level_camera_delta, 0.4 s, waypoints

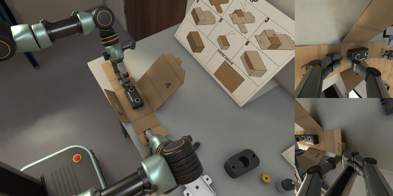R 5 654 232, -25 86 45, 42 51 -75, 10, tips 0 -16 146, 12 7 144, -12 14 147. L -87 676 483, 28 79 -54, 36 -61 -71, 13, tips 0 15 145, 12 -15 147, -12 -15 146. Base. Camera 1500, -1 85 52, 100 1 0

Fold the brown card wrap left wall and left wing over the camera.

R482461535501499500502t500500500i500505502m500500500 L499509498499500500511t500500500i500489503m500488504 B500500500
